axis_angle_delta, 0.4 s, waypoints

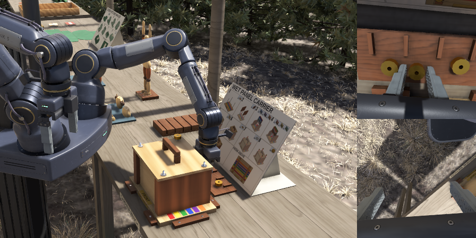R 269 -372 1141, 0 0 -100, 0 100 0, 110. L 547 122 804, 0 0 -100, 63 -78 0, 32. Base. Camera 800 -1221 1629, -24 88 -41, 96 27 2

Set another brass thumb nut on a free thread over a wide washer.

right position: 0.0 0.0 0.0
left position: 0.1 0.0 0.0; gripper: 0.0
base: 0.0 0.0 0.0
